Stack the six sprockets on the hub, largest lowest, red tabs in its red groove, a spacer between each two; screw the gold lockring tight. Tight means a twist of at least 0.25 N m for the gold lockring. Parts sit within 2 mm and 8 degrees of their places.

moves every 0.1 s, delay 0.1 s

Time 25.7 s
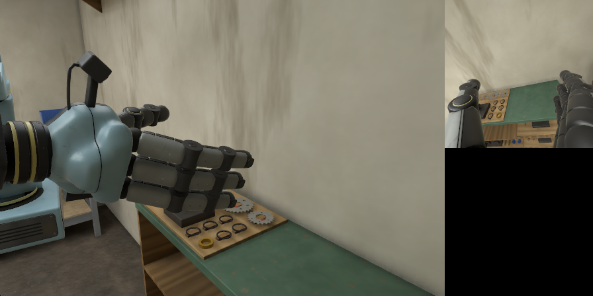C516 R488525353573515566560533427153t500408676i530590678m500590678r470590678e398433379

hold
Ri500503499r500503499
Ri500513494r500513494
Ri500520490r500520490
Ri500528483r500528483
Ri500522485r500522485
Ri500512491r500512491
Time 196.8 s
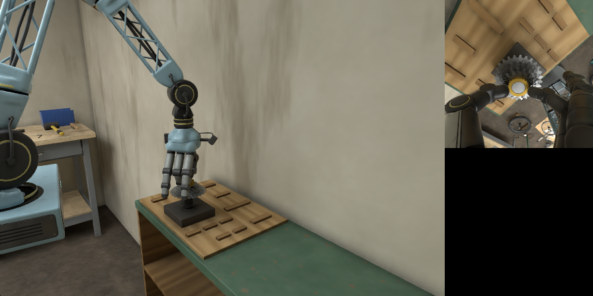C516 R470590481500600500476500403034t500470659i530595676m500527660r470599675e400432456

Rt500494500i500508496m500507500r500507496
Ri500517491r500515491
Ri500517490r500520487
Ri500516489m500503500r500517488
R500497500t500495505i500514489m500505505
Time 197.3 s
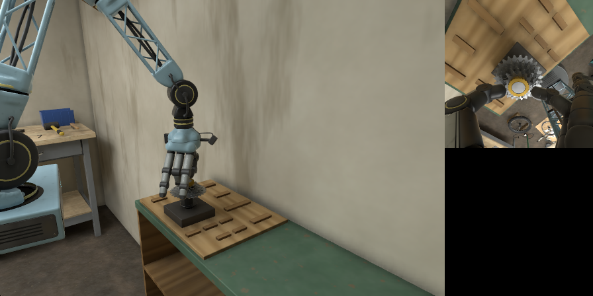C516 R470590481500600500476500403046t500464658i530611668m500533660r470615665e400432455

R500494500t500496506i500511491m500502501r500506494
R500490500500497500500t500496505m500504505
R500487500500494499500t500494508i500503497m500506509r500504496
R500482500499488497500t500492512i500502499m500507513r500503497
R500479500499483495500t500490510m500505509r500503497
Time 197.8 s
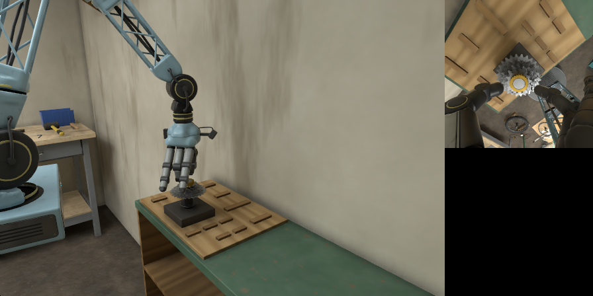C516 R470585481501600500482501402062t500457668i530624657m500542670r470620661e397431453

R499476500499479491500t500490506m500510506r500503497
R499475500500476488500t500490502m500512503r500503497
R499474499502475485500t500489500m500513502r500506494
R500475499503476482500t500489499m500512500
R500476499505478480500t500490500m500510500
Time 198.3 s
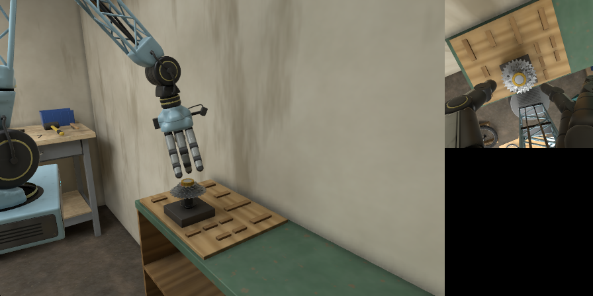C516 R470571481522597506525501403094t500440676i530625657m500557678r470618663e385425436

R499479499508480480500
R500483499508486482500t500496500
R501487499507492485500
R501491501506495489500
R500495501
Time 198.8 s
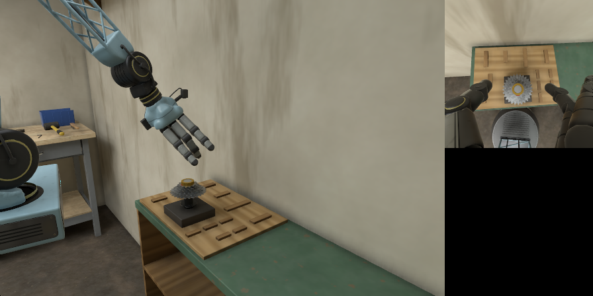C516 R471561482547584528552500414109t500433676i530625657m500565678r470619662e372423414

hold
hold
hold
R500500499
hold
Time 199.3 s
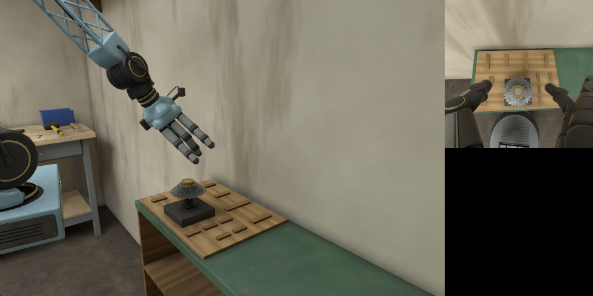C516 R471561482549582530553500415110t500432676i530625657m500565678r470619662e370423412

hold
hold
hold
hold
hold
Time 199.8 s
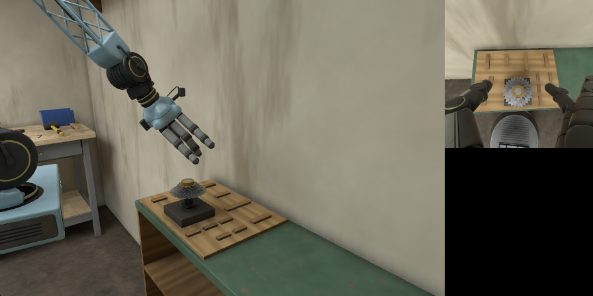C516 R471561482549582530552500415110t500432676i530625657m500565678r470619662e370423412

done
